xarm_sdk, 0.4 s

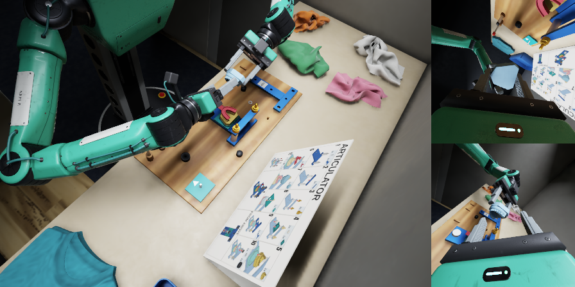R 543 -77 1075, 1 99 -15, 69 10 72, 78. L 535 5 1050, -2 -94 -34, 92 11 -37, 55. Base. Camera 805 -487 1612, -26 42 -87, 77 63 7
right.set_servo_cartesian([542.6, -77.3, 1075.4, 101.4, -42.8, 171.9])
right.set_gripper_position(605)
left.set_servo_cartesian([535.1, 4.8, 1050.5, -132.7, 59.6, 140.0])
left.set_gripper_position(426)
base.move(0.0, 0.0, 0.0)

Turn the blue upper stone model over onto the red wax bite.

right.set_servo_cartesian([540.3, -134.7, 1029.6, 130.8, -22.6, 162.0])
left.set_servo_cartesian([533.0, 3.5, 987.0, -170.0, 35.4, 105.3])
left.set_gripper_position(380)
